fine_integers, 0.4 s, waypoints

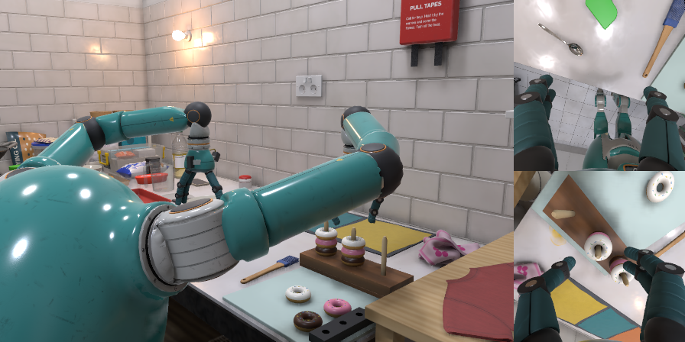R 632 -250 928, 1 1 -100, -57 82 0, 70, tips 0 -44 146, 12 43 146, -12 43 146. L 509 134 940, 0 0 -100, 0 -100 0, 126, tips 0 75 145, 12 -74 147, -12 -74 147. Base. Camera -360 -654 1246, 81 56 -19, 57 -82 -2
63225,-24955,92799,-9432,29827,134,7010,0,-4403,14550,1152,4316,14623,-1151,4318,14618,50879,13377,94016,31411,-1,-2,12610,0,7514,14544,1151,-7403,14656,-1152,-7404,14656,0,0,0

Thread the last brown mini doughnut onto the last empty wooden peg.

48043,-25846,89547,-11265,29191,94,6950,0,-4415,14545,1152,4273,14622,-1152,4276,14617,50869,13360,94028,31412,0,2,12610,0,7514,14544,1151,-7404,14656,-1151,-7404,14655,0,2,-1
